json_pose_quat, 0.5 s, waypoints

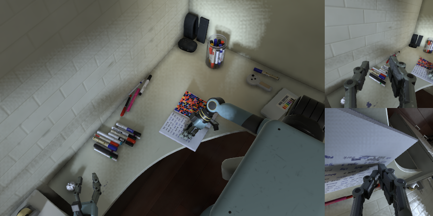R 434 -242 23, 35 60 -72, -62 72 30, 0. L 532 207 314, 68 -73 -11, -73 -68 0, 40. Camera 67 295 1314, 36 -40 -85, -81 -59 -6
{"right": {"position": [0.434, -0.242, 0.023], "rotation": [0.276, -0.273, 0.885, 0.255], "gripper": 0.000}, "left": {"position": [0.532, 0.207, 0.314], "rotation": [0.267, 0.681, -0.298, 0.613], "gripper": 0.040}}

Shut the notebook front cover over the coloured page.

{"right": {"position": [0.430, -0.240, 0.039], "rotation": [0.277, -0.281, 0.882, 0.257]}}
